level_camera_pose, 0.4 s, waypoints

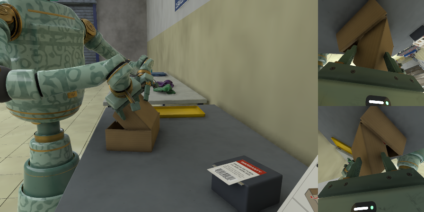R -103 203 806, 8 71 70, -69 54 -48, 57. L -83 220 1025, -7 75 -66, 58 -51 -64, 80. Base. Camera 353, 0 23 97, 100 0 0
R474551451508571570431554452057 L479555506493575434558449436080 B500500500

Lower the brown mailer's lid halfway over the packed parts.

R462539445518545587433570477057 L478555508494585448557460428078
